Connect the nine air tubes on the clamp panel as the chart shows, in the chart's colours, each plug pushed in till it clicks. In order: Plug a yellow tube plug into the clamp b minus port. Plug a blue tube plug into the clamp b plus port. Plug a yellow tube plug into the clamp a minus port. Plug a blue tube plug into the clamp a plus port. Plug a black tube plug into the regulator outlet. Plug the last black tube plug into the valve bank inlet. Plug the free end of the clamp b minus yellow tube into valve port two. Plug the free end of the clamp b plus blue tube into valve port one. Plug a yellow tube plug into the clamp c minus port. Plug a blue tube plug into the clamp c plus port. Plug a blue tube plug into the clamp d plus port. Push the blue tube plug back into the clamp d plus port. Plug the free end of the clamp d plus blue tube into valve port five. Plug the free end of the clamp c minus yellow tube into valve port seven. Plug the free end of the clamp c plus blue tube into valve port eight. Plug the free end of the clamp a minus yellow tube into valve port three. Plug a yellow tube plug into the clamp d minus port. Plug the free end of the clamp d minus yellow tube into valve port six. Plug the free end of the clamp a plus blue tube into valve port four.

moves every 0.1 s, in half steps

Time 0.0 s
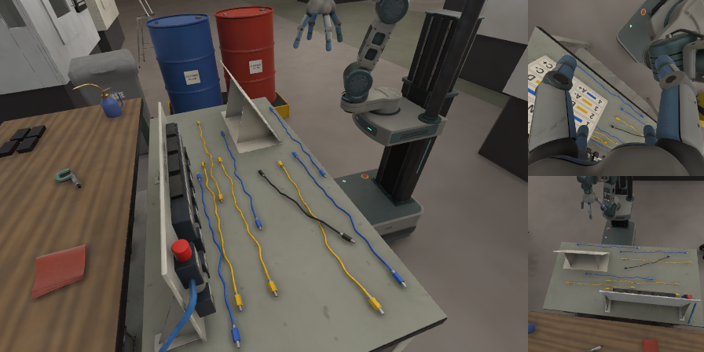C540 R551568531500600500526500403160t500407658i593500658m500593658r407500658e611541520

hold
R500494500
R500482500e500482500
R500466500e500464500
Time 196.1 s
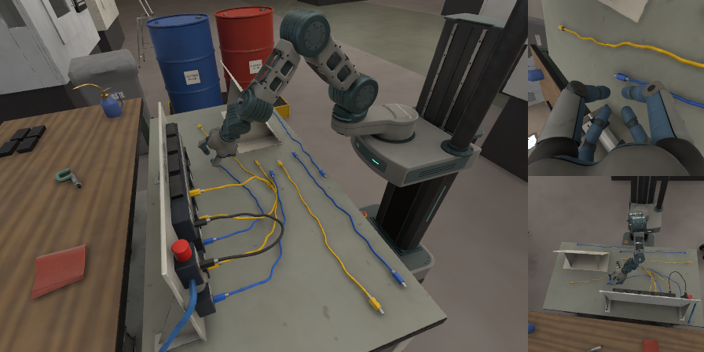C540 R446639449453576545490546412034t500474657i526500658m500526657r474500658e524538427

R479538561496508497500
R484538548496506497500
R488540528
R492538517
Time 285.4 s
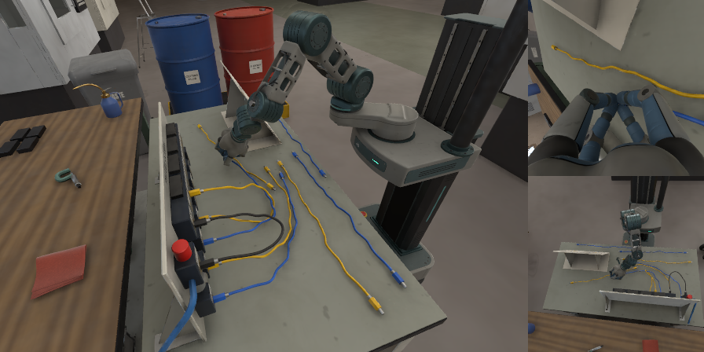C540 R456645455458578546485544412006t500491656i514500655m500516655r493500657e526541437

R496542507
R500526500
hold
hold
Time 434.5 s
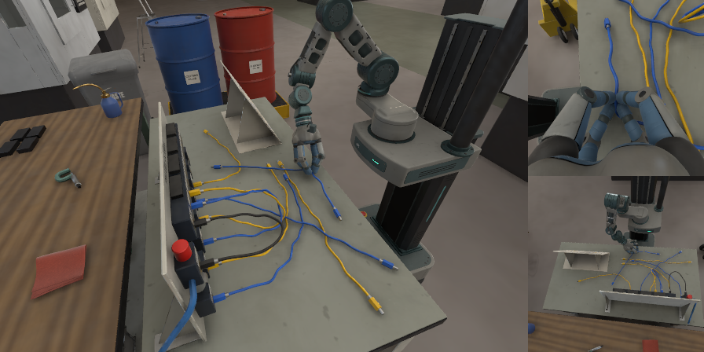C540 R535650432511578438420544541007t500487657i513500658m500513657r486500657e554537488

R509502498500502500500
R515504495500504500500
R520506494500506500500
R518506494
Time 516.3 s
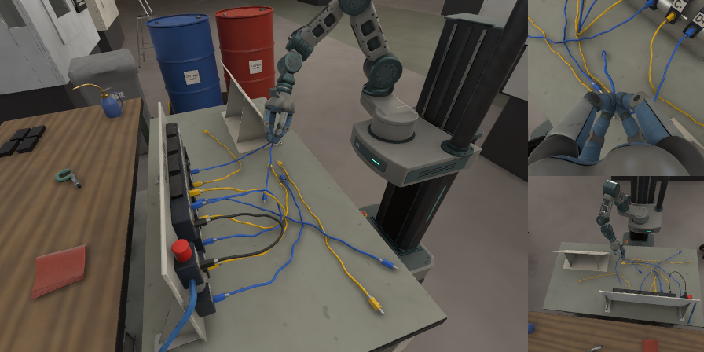C540 R502624450475578442457544579000t500492660i510500660m500510660r489500660e571528496

R510444480500476498500
R511462478500474500500
R511474478500472500500
R511480478498472500500
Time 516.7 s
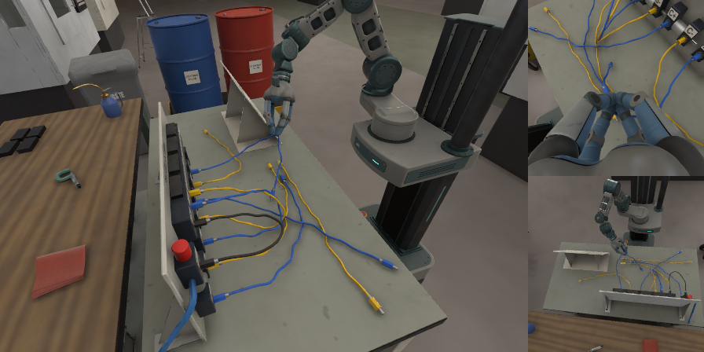C540 R505614446486578439443544570000t500491660i510500660m500509660r490500660e571527495

R511484476498472500500
R511484476500472500500
R511484478500472500500
R511484476500472500500t500503497i496500497m500496497r504500497
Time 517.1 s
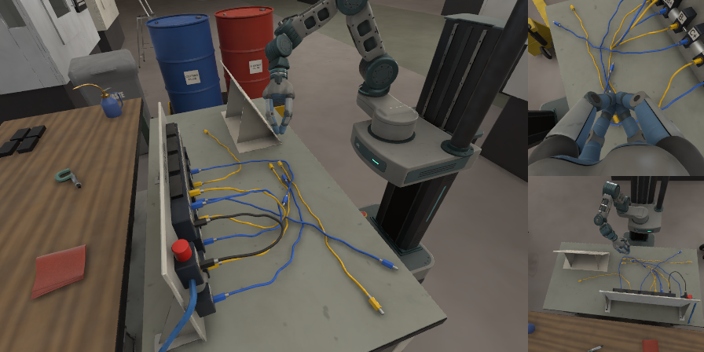C540 R508611441498578437430544557000t500491660i510500660m500509660r490500660e566528494

R511484476500474500500
R512488474500474500500r505500497
R512494470498474498500t500514493i480500489m500481489r520500489
R509500467498474498500t500518491i474500485m500475485r526500485
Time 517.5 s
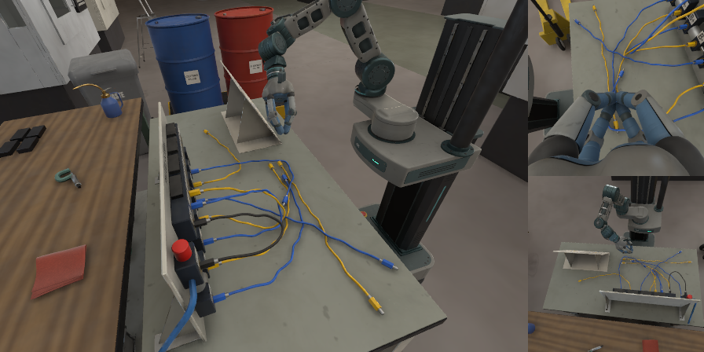C540 R511608435511578438421544542001t500490659i511500660m500510659r489500660e560529492

R510504463500476500500t500516491i476500486m500476486r524500486
R510506463500476500500t500512493i481500490m500482490r519500490
R510506463500476500500t500511494i483500491m500484491r517500491
R507504469500480500500t500513493i481500489m500482490r519500489
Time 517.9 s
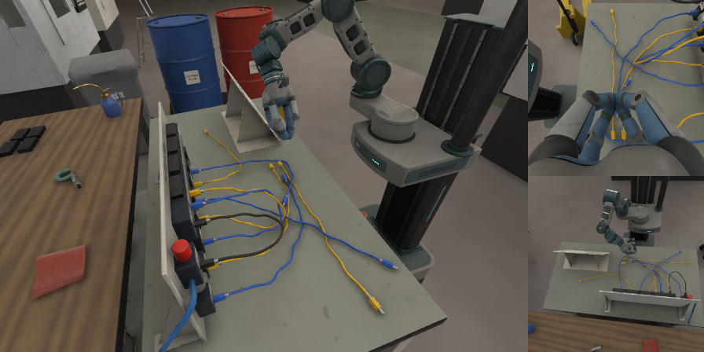C540 R513609428521578441415544527000t500491659i510500660m500510659r490500660e553531487

R507504475500486500500t500513493
R505502485500490500500
R504502491500494500500
R501500494m500481489
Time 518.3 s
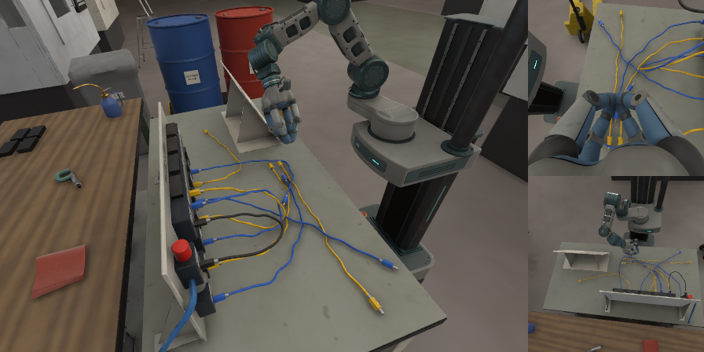C540 R514610424526578443413544520000t500491659i510500660m500510659r490500660e550532485

hold
R500500498500498500500
hold
hold
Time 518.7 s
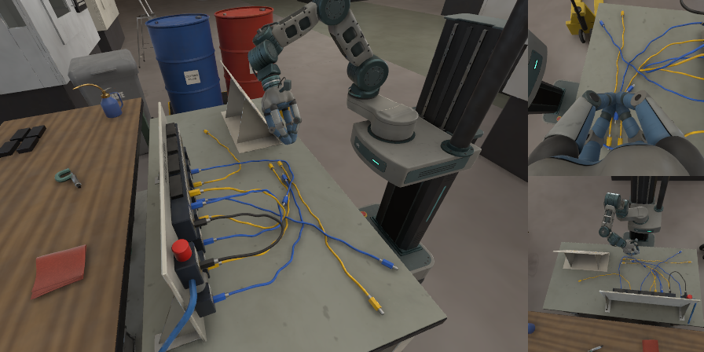C540 R514610424527578443412544519000t500491659i510500660m500510659r490500660e550532484

hold
hold
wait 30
R500512500498510500500m500482490
R500526498498520500500t500506495i489500492m500490493r511500492e523502509
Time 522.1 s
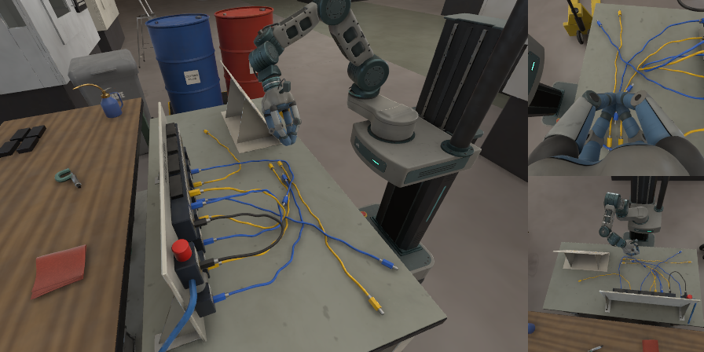C540 R514612423524577442414545523000t500491659i510500660m500510659r490500660e550532485

R504534499498526500500t500491499i504500497m500505497r496500497e530506510
R504536501498528500500t500485499i515500498m500515498r486500498e529500508
R502538500498528500500t500486500i515500499m500515499r485500499e527496506
R500536500498528500500t500490500
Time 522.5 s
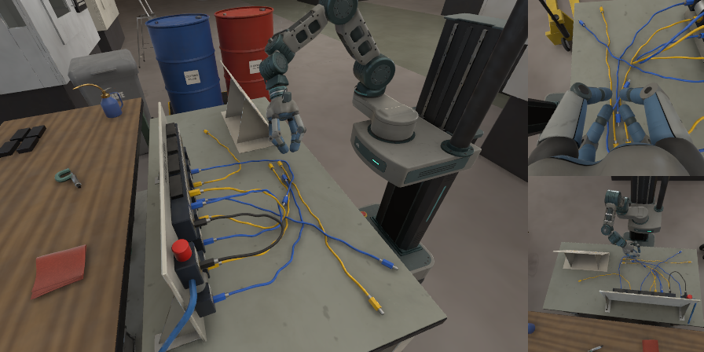C540 R514619423513576437420546539027t500476658i523500657m500523657r477500657e556532486

R502536498498528500500t500496500
R504536499498528502500r498500500
R502538498498528502500
R502536500498528500500
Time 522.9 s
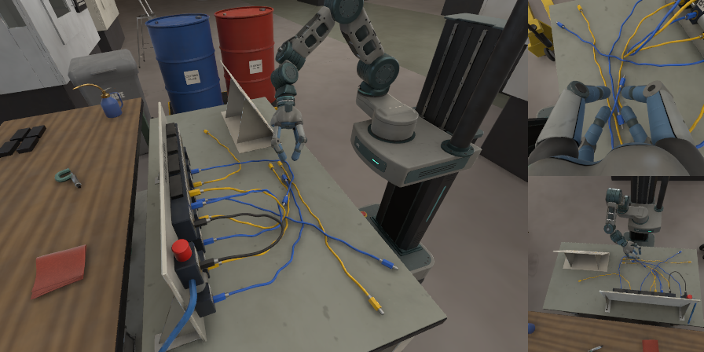C540 R514627423500575434429547553033t500474658i526500657m500526657r474500657e560532486

R502536500498526500500
R502536498500526502500
R504530499500522502500
R502522500500518500500
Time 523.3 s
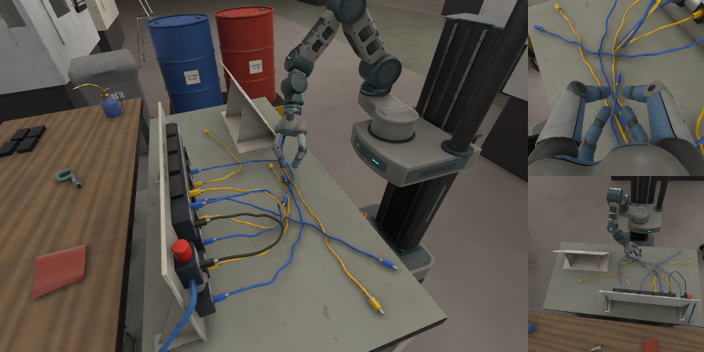C540 R515634422489575435440547564033t500474658i526500657m500526657r474500657e562533485

R500514502500512500500
R502508500500506500500
R502504498
R500502500500502500500
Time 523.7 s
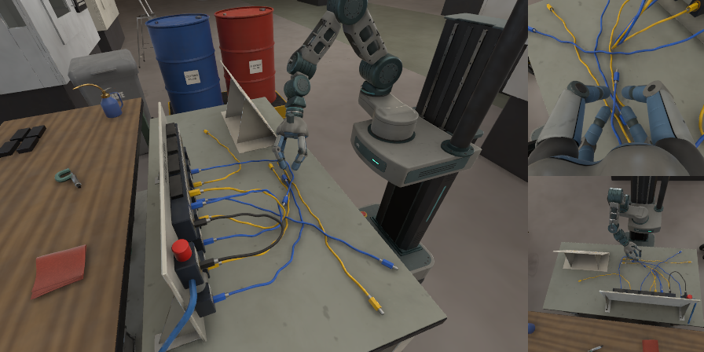C540 R515636422486575435442547567033t500474658i526500657m500526657r474500657e562533485

hold
hold
hold
R494510470502502500500t500512500i488500500m500489500r512500500
R488522442502506500500e482512461
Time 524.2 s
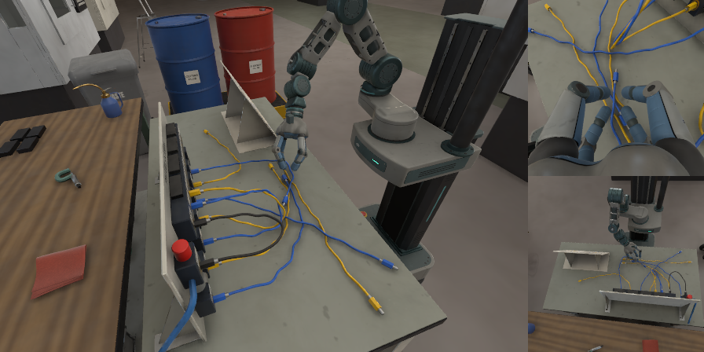C540 R514636421485575435443547568028t500477658i524500658m500524657r476500658e561533483

R484530421504508499500t500506500i489500500m500489500r511500500e477520444
R484532421504508499500t500504500m500495500
R487530428504506499500t500504498i496500498m500497498r504500498
R488534440504506499500t500510496i489500494m500490494r511500494
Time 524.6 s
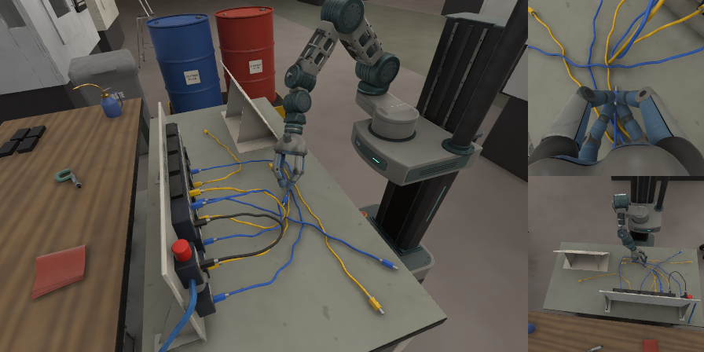C540 R511643405483577438447546572009t500486658i513500657m500514657r487500657e555537472

R492530461t500501500i499500500m500499500r501500500
R498526481502502502500r499500501
R499526494
R500526498
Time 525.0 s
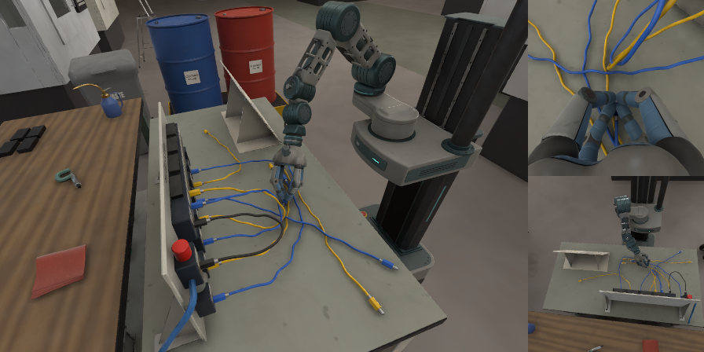C540 R510649399482578440448544573007t500487658i513500657m500513657r487500657e552541466

R500516500
R500508502500502500500m500499500
R491508504500504498500
R480506508502506498500
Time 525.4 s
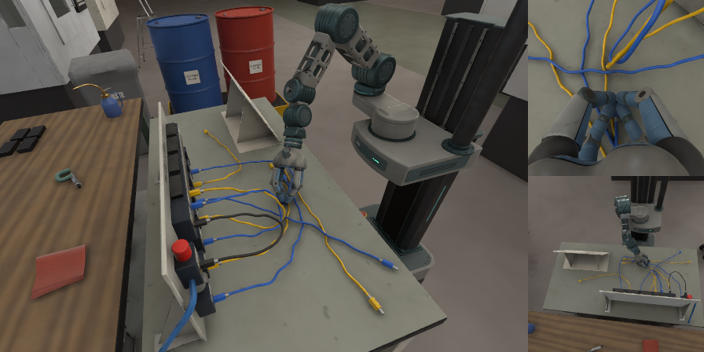C540 R509650399481577440449545573008t500487658i513500657m500514657r487500657e551541465

R471508510502508500500
R471508510502510500500m500498500r501500501
R473508511500510500500
R471508512500510500500
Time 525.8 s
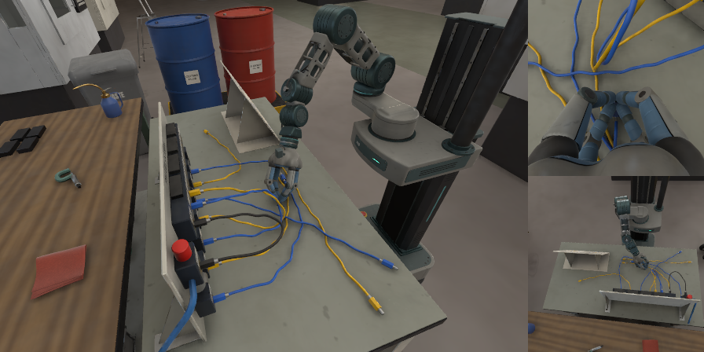C540 R505650400478578441453545576007t500487658i513500657m500514658r487500658e550542466

R469508512502508500500
R471508510502508500500
R482508508
Rr501500499
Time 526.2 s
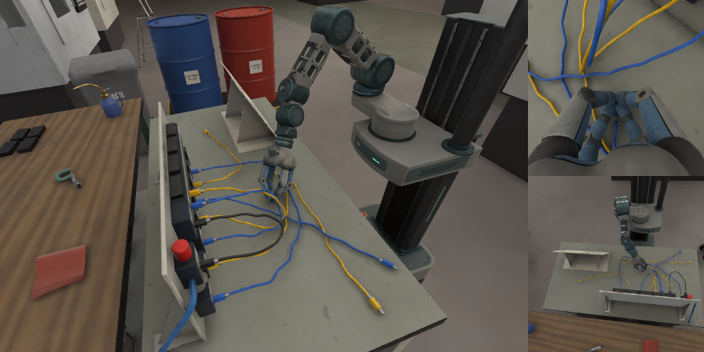C540 R499650402475577442457545578008t500487658i513500657m500514658r487500658e548542466

Rm500497499
hold
hold
Rm500497498
Rt500499500i501500500m500498498r500500499
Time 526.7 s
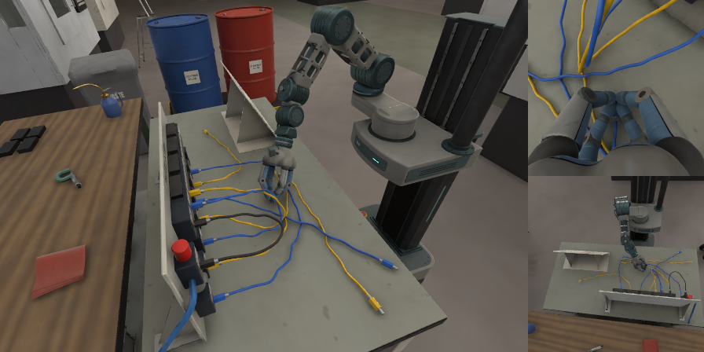C540 R499650402474577442458545579007t500487658i513500657m500513658r487500658e548543466

R500494508t500487500i513500500m500511498r487500499
R503472513t500487500m500514498r484500499
R513454527500502500500m500513500r486500500
R527454548498502502500i505500500m500506501r495500501
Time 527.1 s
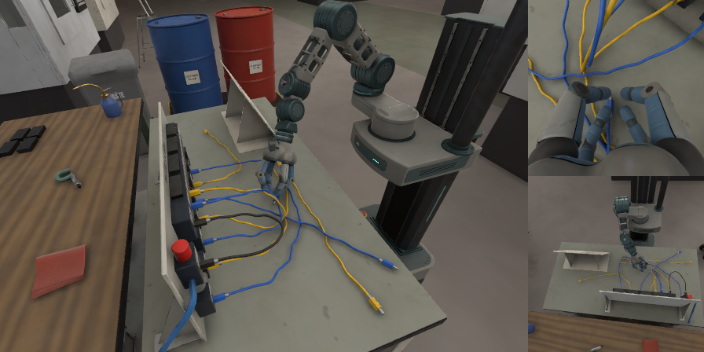C540 R500645405474577442458545579031t500475658i524500657m500525656r473500657e552539469

R537462567496502501500r500500501
R540466574496502501500m500500501
R535472565496502501500
R527478548496502501500r501500500
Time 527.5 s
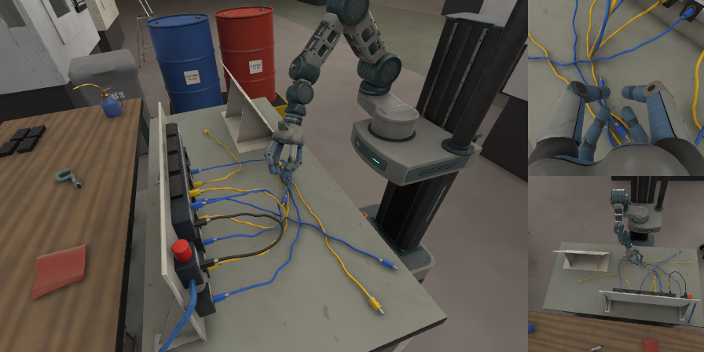C540 R507638418472576441459546579034t500474658i526500658m500527657r473500658e562532479

R518488532
R508494518
R503498507
R502498502500500500500
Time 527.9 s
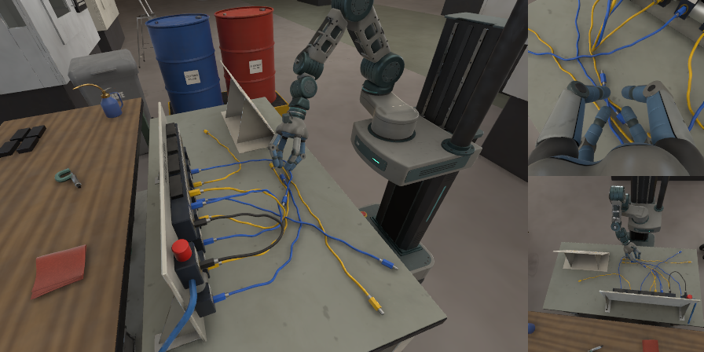C540 R510636424471574440459547578034t500474658i526500658m500527658r474500658e565530483

hold
hold
hold
R499510475502494498500
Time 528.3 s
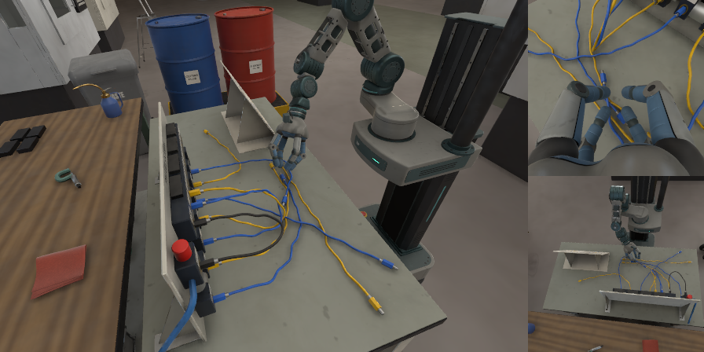C540 R510636424471574440459547578034t500474658i526500658m500527658r474500658e566530483

R497518448502488498500
R495524427504484499500e466522458
R496528422504482499500e467526454
R499528428504484499500e463524453
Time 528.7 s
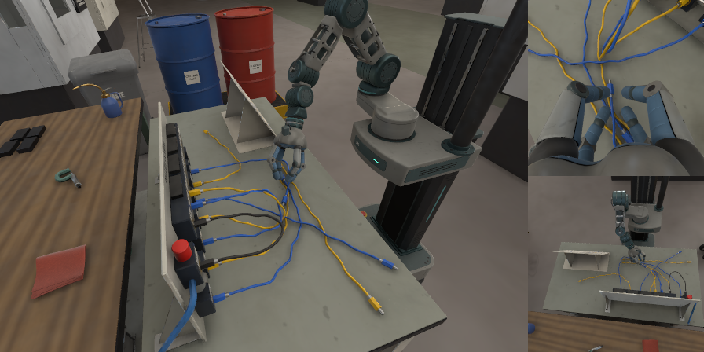C540 R510641411478576439452546575034t500474658i526500658m500527658r474500658e559535475

R498532442504488499500e464522458
R498536463e472524468
R498536481500498500500
R500530492
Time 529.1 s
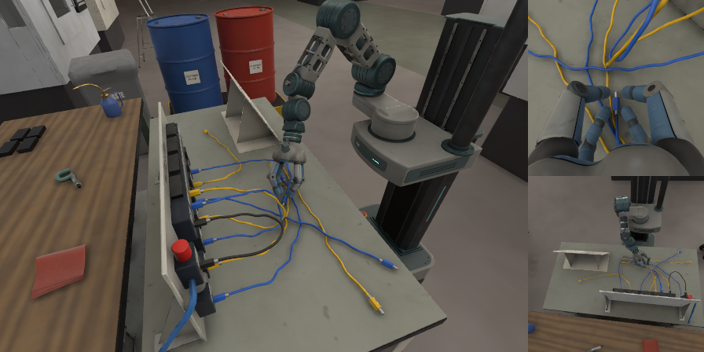C540 R510648402482578440448544573034t500474658i526500658m500527658r474500658e552540468

R498522498
R500512500
hold
hold
Rt500505500i495500500m500495500r505500500
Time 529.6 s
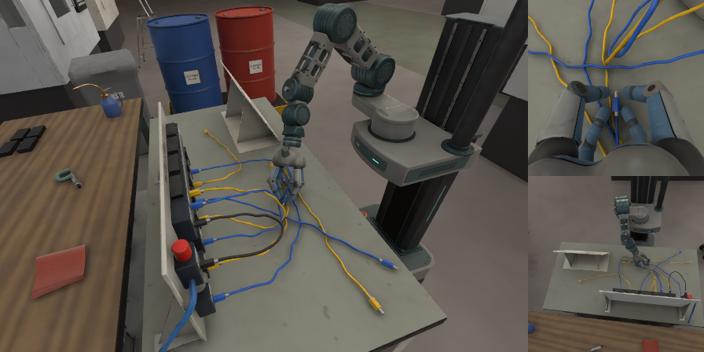C540 R509651402482578439448545573034t500474658i526500658m500527658r474500658e550541467

R500502500
Rt500506500i495500500m500495500r505500500
Rt500506500i495500500m500494500r505500500
Rt500506500i495500500m500494500r505500500
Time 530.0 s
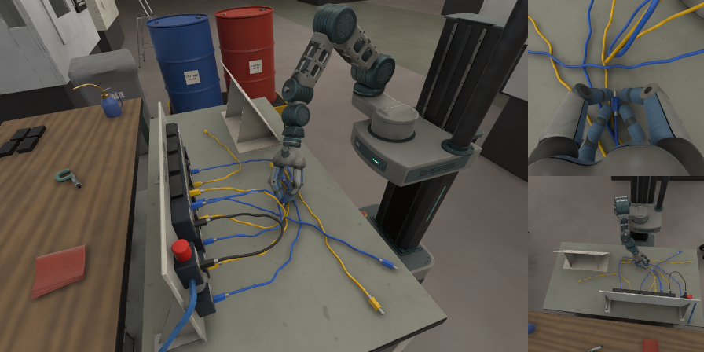C540 R509651402482578439448545573022t500481658i521500658m500522658r479500658e550542467

Rt500506500i495500500m500494500r500500499
Rt500506500i495500500m500493499r499500499
Rt500506500i495500500m500491499
Rt500506500i495500500m500492499
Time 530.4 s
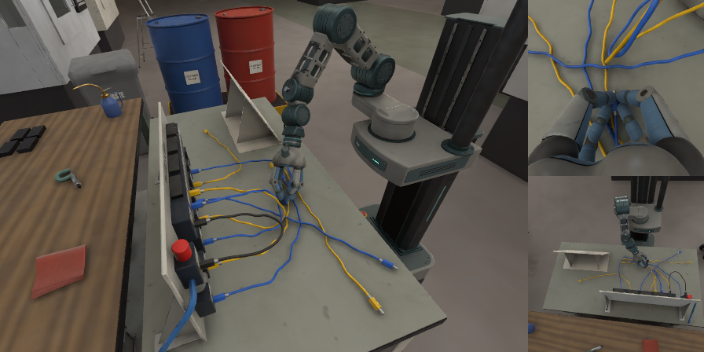C540 R509651402482578439448545573008t500489658i515500658m500515658r478500658e550542467

Rt500506500i494500500m500493499
Rt500506500i494500500m500493499
Rt500507499i493500499m500493499
Rt500507498i491500498m500492499
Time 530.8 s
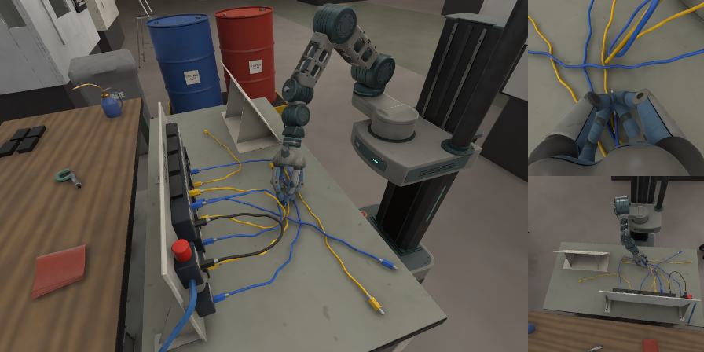C540 R509651402482578439448545573000t500492660i513500660m500511659r477500658e550542467

Ri490500498m500491499
R500502500i489500498m500491498
R500504500t500509496i488500494m500490495r506500498
Rt500512493i483500490m500485491r512500495
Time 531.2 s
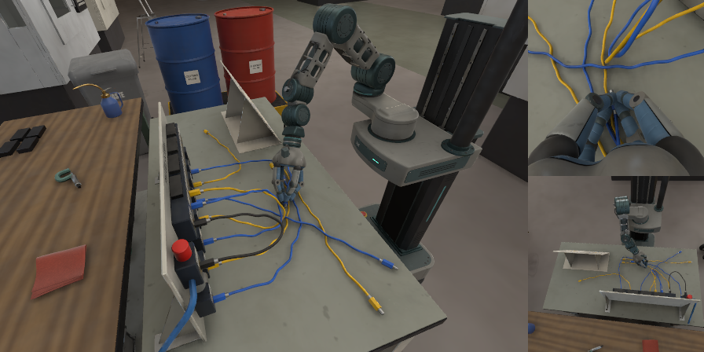C540 R509651402482578439448545573000t500492660i512500662m500509661r477500658e550542467

R500506500t500515492i480500488m500482489r515500494
hold
hold
R498506500
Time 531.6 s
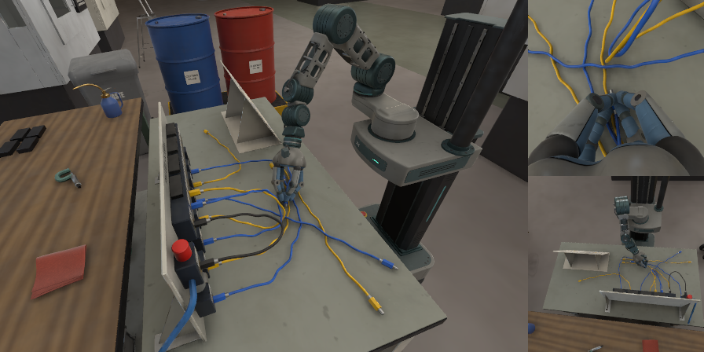C540 R509651402482578439448545573000t500494660i512500661m500509660r479500657e550542467

hold
hold
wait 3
R500504500
R500500500
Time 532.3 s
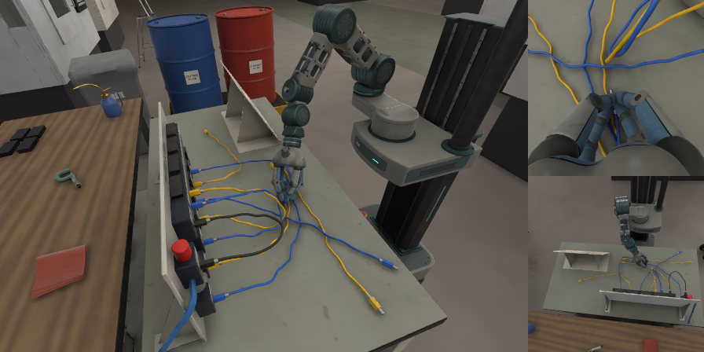C540 R509651402482578439448545573000t500494660i512500661m500509660r479500657e550542467

R498498500
R498496500
R500494500
hold
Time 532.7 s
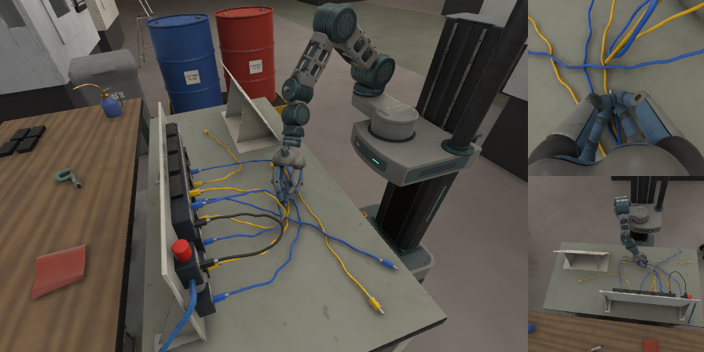C540 R509651402482578440448545573000t500494660i512500661m500509660r480500657e551541467

hold
hold
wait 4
R498498500t500516491i476500486m500478487r516500492
Rt500524485i465500476m500467477r528500484
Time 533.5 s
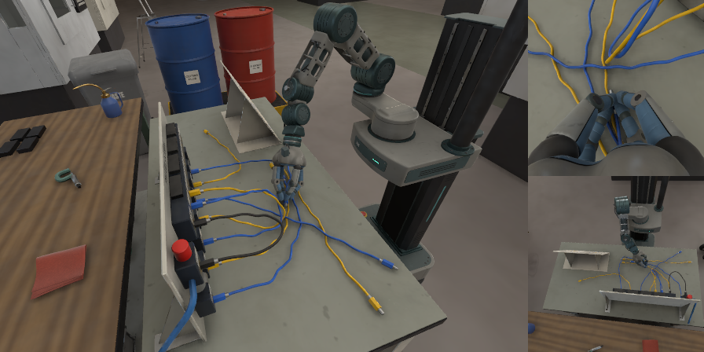C540 R509650402482578440448545573000t500494660i512500661m500509660r480500657e551541467

R500496500t500530478i456500464m500458465r537500474
Rt500530478i456500464
R500496500t500525483i462500472m500464473r530500481
R500496500t500522485i465500476m500467476r526500484
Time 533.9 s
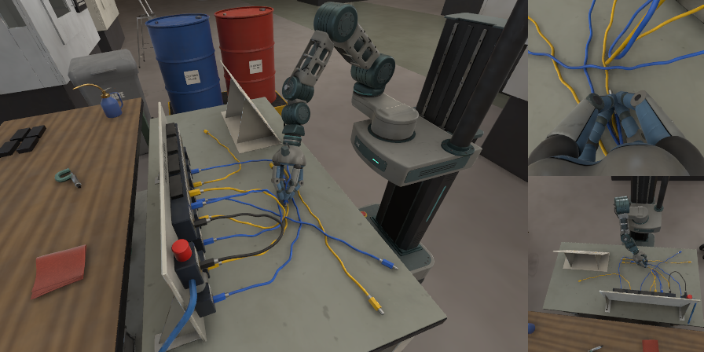C540 R509650402482578440448545573000t500495659i511500660m500509660r481500657e551541467

R500494500
R500492500
hold
R500498500
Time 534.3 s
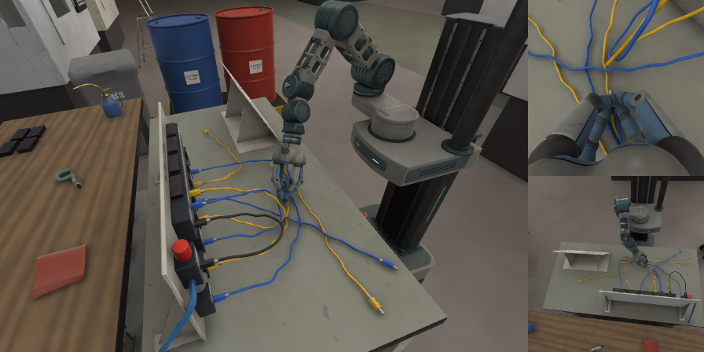C540 R509648402482578439448545573000t500495659i511500660m500509660r481500657e552540468

hold
hold
R502490502
R503480505
R503478505
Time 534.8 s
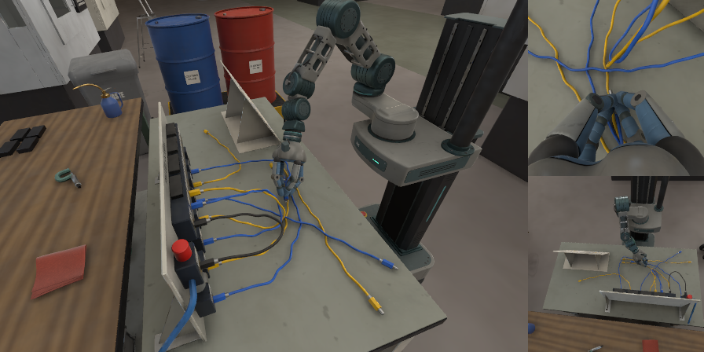C540 R510646402482578439448545573000t500495659i511500660m500509660r481500657e553538468

R503484505
R500490502
R500492502
hold
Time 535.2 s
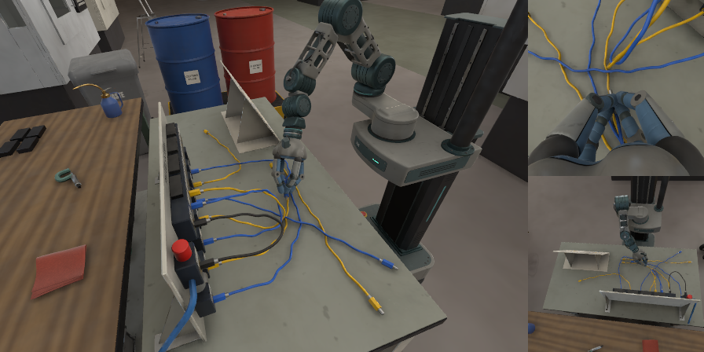C540 R510643403482578439448545573000t500495659i511500660m500509660r481500657e554537469

hold
R502498500
hold
hold
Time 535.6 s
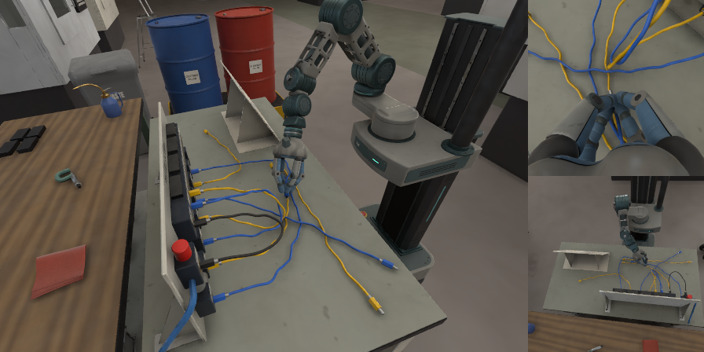C540 R510643403482578439448545573000t500495659i511500660m500509660r481500657e555536470

hold
R513498505500490500500
R527496510500482500500
R534496511500478500500
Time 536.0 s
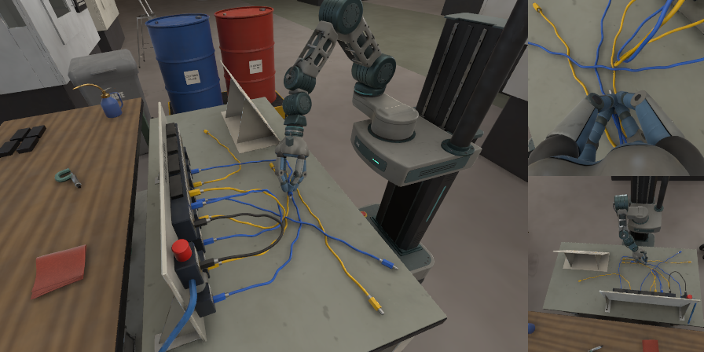C540 R514643404487578438442545568000t500495659i511500660m500509660r481500657e555536471

R539496510500478500500
R539498510500476500500
R536498512500476500500
R536500512500478498500
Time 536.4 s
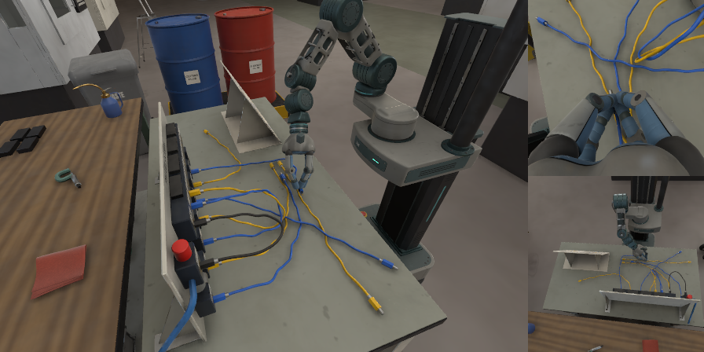C540 R522642406497578437431544557000t500495659i511500660m500509660r481500657e556535473

R537502510500478498500
R537504510500476500500
R537506510500476500500e501510504
R537506510500478498500
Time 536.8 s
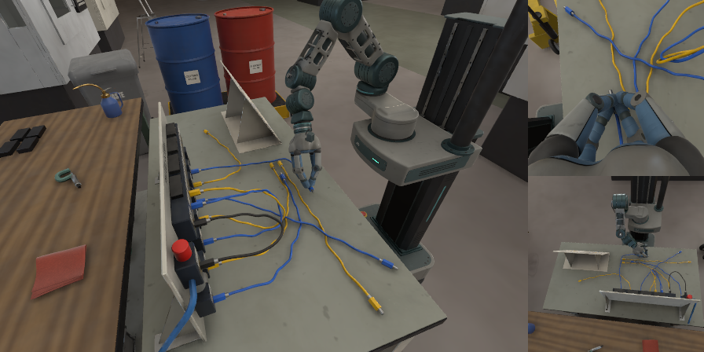C540 R529643408507578437424544547000t500495659i511500660m500509660r481500657e556536474

R537506508500478500500
R531512507500480500500
R523516505500484500500
R513522505500490500500
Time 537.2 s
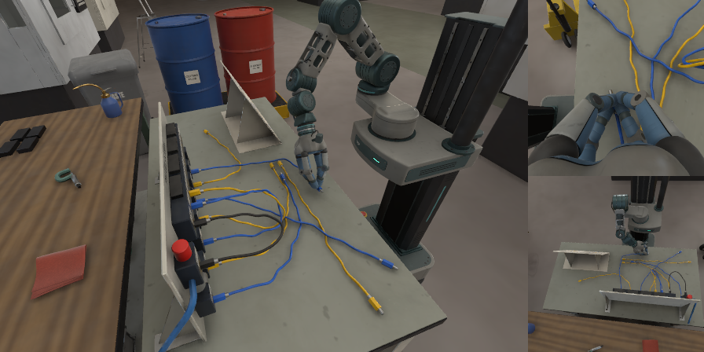C540 R536646410516578439417544535000t500495659i511500660m500509660r481500657e555537474

R506524501
R502526500
R500524500
R500516502
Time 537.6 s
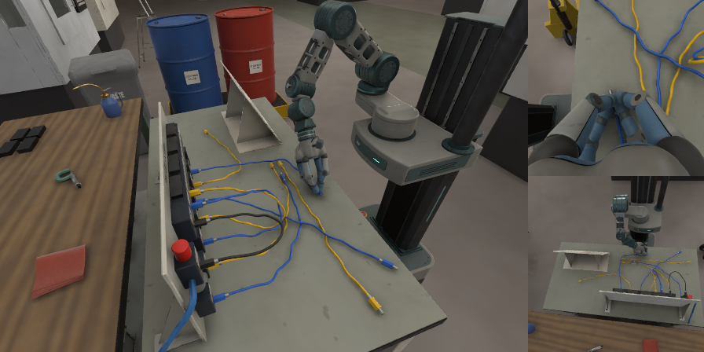C540 R537651410516578439417544534000t500495659i511500660m500509660r481500657e552540473

hold
R500500500
hold
hold
Rt500512494i481500490m500482490r514500493
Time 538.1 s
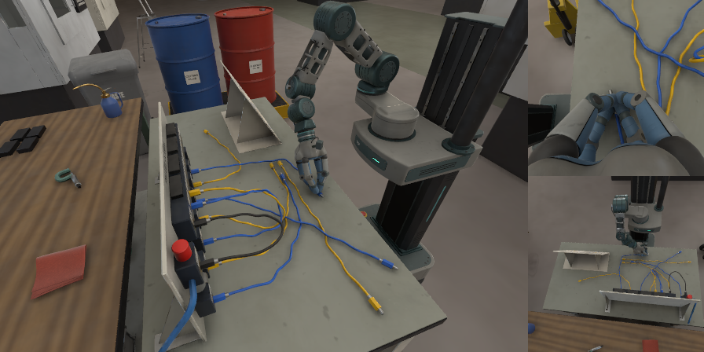C540 R537651410516578439417544534000t500495659i511500660m500509660r481500657e551541473

Rt500499500i499500500m500501500r500500501
Rt500498500i502500500m500502500r498500500
Rt500497499i503500499m500504499r496500499
Rt500488499i508500497m500511498r490500499
